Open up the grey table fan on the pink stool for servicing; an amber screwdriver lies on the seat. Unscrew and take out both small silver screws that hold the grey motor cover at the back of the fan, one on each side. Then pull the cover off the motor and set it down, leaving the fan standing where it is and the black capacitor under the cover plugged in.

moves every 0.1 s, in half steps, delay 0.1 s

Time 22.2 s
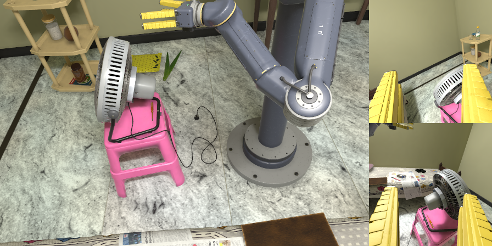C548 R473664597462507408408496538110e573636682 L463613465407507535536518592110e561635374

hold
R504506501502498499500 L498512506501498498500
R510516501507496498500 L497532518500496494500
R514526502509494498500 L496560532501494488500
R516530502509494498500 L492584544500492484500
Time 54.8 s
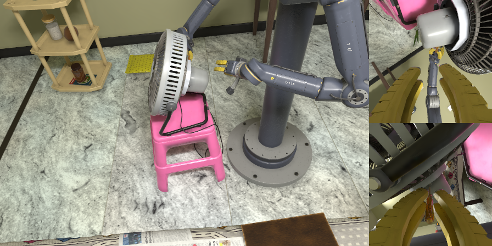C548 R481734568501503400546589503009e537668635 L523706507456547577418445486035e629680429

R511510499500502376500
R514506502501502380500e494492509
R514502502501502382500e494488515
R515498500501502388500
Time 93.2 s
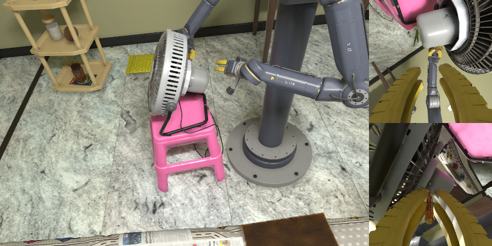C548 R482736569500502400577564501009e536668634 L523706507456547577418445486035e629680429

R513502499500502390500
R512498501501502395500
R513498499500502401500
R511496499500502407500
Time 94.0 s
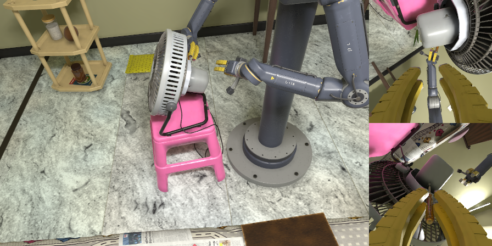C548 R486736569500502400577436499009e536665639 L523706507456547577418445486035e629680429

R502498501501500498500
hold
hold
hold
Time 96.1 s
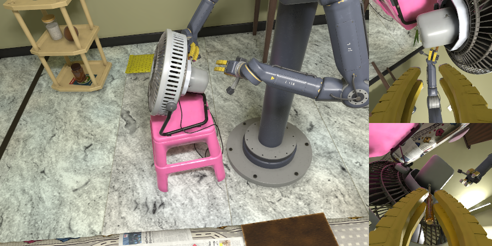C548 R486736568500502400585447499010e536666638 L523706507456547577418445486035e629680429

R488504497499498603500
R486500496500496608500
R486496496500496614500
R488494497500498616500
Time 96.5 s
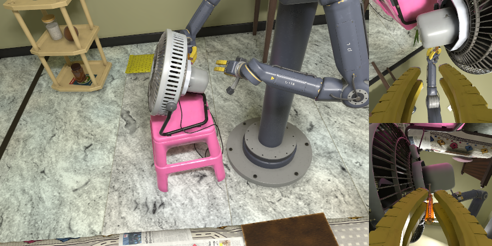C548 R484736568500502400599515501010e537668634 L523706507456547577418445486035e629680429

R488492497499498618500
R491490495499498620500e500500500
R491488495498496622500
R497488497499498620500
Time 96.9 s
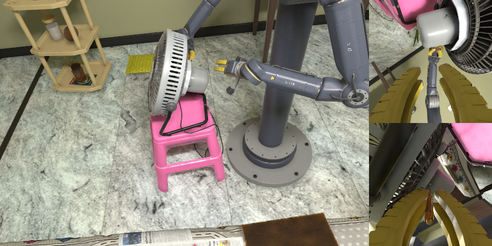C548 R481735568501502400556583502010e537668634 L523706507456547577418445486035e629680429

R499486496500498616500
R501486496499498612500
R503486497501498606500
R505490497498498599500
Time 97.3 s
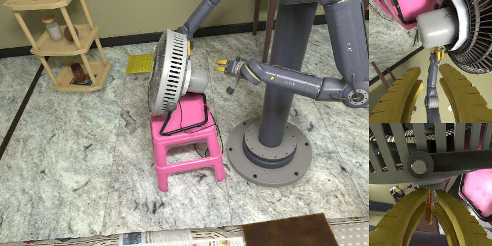C548 R480732568501503400478597502010e539669636 L523706507456547577418445486035e629680429

R507492496498498593500
R507492498499498582500
R506494502500500548500
R502498507499500512500
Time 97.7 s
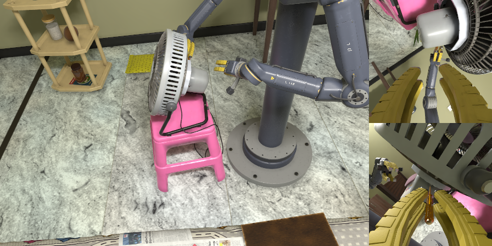C548 R482730568501503400423564501010e543669638 L523706507456547577418445486035e629680429

R497502510498500483500
R497504510499500465500
R497506505500502446500
R495508503500502430500
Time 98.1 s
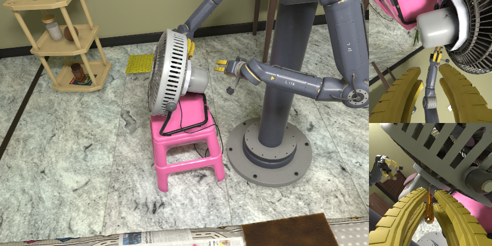C548 R482730569501502400427568501009e543669638 L523706507456547577418445486035e629680429

R496508499501502419500
R496510499501502411500
R496510499501502405500
R498512499500502399500
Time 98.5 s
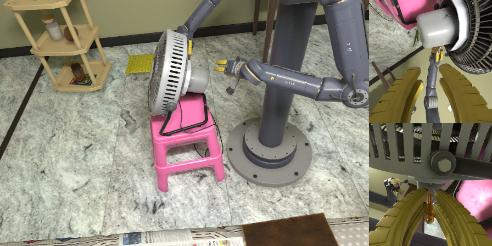C548 R481732569501502400473596502009e540669636 L523706507456547577418445486035e629680429

R500512500501502395500
R504512501502502391500
R506512502501502388500
R508510500501502388500
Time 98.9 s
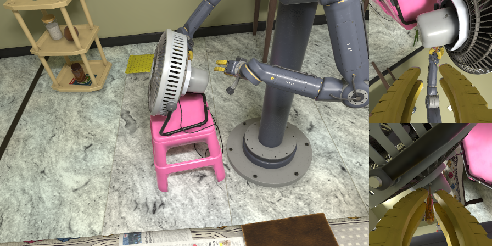C548 R481734569501502400546589502009e537668634 L523706507456547577418445486035e629680429

R513508499501504388500
R513504499501504388500e497492510
R514504502500502392500e495492509
R510500501499502396500e495490511
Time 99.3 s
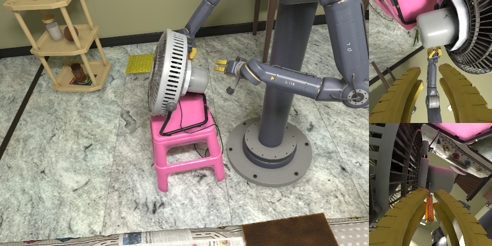C548 R483736569500502400595530501009e537668635 L523706507456547577418445486035e629680429

R513498499500502401500
R511498499500502407500
R511496499501502413500
R508494500500502423500
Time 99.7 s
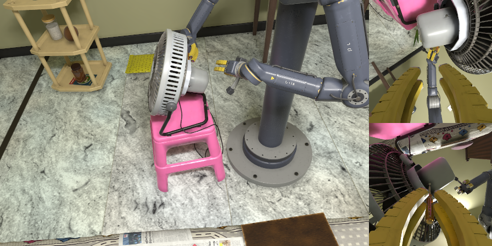C548 R485736569500502400592460499009e536666637 L523706507456547577418445486035e629680429

R504496501500500452500
R500498500
R500498500501500498500
hold
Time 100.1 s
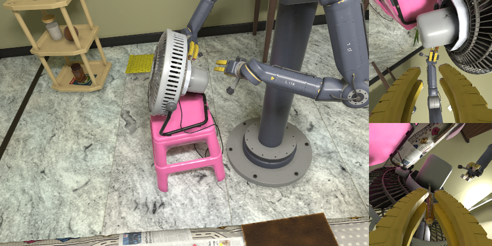C548 R486735569500502400572430499009e536664639 L523706507456547577418445486035e629680429

hold
R500502500
R501502498
hold
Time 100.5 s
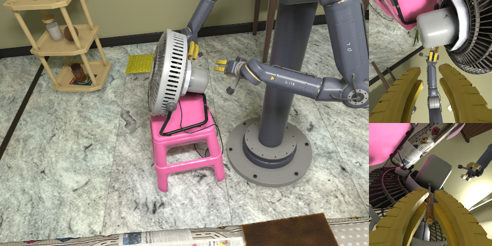C548 R486735569500502400572430498009e536664640 L523706507456547577418445486035e629680429

R501500498
R501500496
R499500496
R500500494
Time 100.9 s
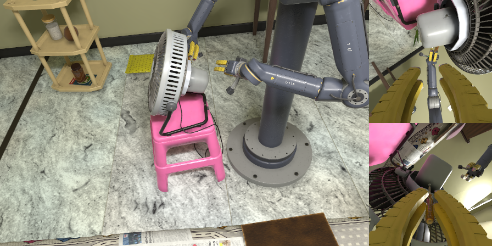C548 R487735569500502400572430498009e536664640 L523706507456547577418445486035e629680429

R500500492
R500500494499500498500
hold
hold
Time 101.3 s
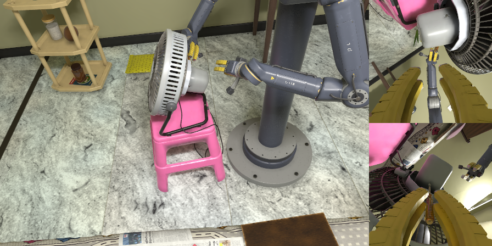C548 R487736568500502400571430498010e536665639 L523706507456547577418445486035e629680429

hold
R497500495501498533500
R495504497501498566500
R491506495499498589500
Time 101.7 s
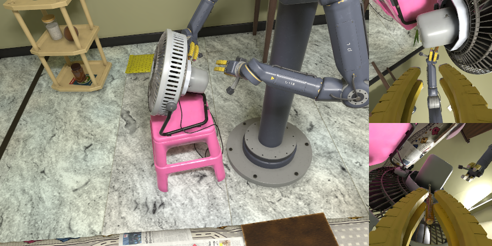C548 R486736568500502400576435498010e536665639 L523706507456547577418445486035e629680429

R491504495499498595500
R488502497499498603500
R488500497500498608500
R486498496499498613500
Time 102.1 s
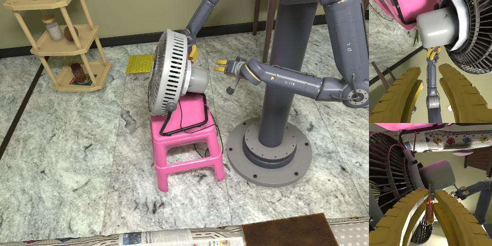C548 R484736568500502400600495500010e537667636 L523706507456547577418445486035e629680429

R486494496500498616500
R486492496499496618500
R491488495501496620500
R493490496499498620500
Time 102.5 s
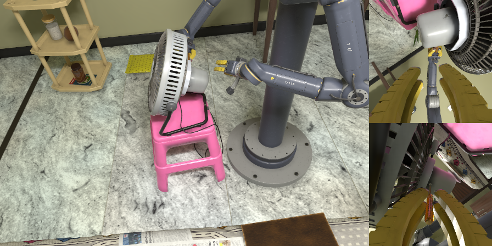C548 R482735568501502400572569502010e537669633 L523706507456547577418445486035e629680429

R497488497499498618500
R499488496498498615500
R501486496499498613500e514498516
R503488497498498607500
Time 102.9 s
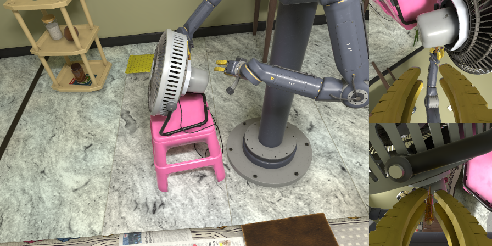C548 R480733568501502400498600502010e539669635 L523706507456547577418445486035e629680429

R505488497500498599500
R507488496500498591500
R507492498499498581500
R506496502498500547500
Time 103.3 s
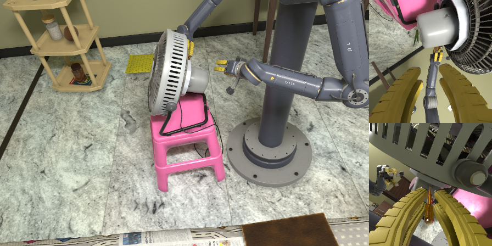C548 R481730568501503400433574502010e542669638 L523706507456547577418445486035e629680429

R500498506499500512500
R497502510498500483500
R495504509499500465500
R497504503500502446500
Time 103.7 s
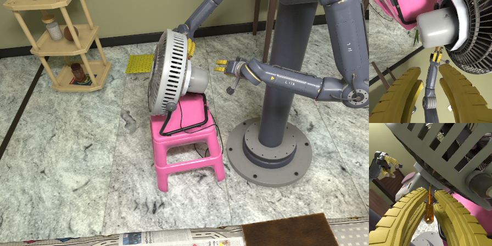C548 R482730569501503400422562501009e543669638 L523706507456547577418445486035e629680429

R495504503502502430500
R496508501501502418500
R496512501499502411500
R496512499500502407500
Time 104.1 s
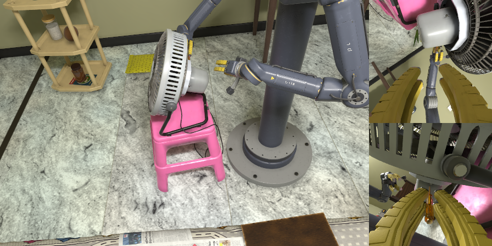C548 R481731569501503400459591502009e541669637 L523706507456547577418445486035e629680429

R498514499500502401500
R500512500501502395500
R504514501500502390500
R506510500501502388500
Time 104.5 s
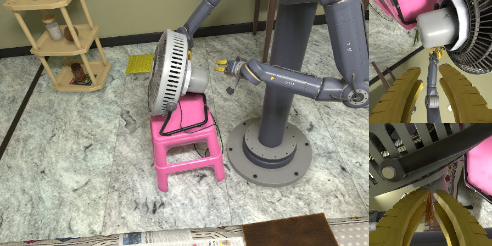C548 R481734569501502400527596502009e537669634 L523706507456547577418445486035e629680429

R511510499501502387500
R510508501501502387500
R513506499501504388500
R513504499500502392500
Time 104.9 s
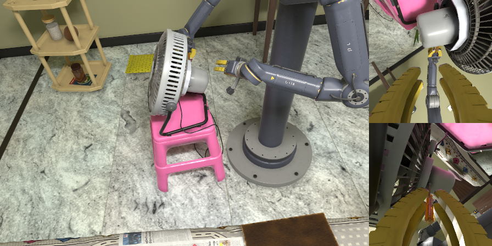C548 R482736569501502400588548501009e537668633 L523706507456547577418445486035e629680429

R514500502501502397500e497488518
R510498501500502401500e495486519
R510496501500502407500
R511494499501502413500
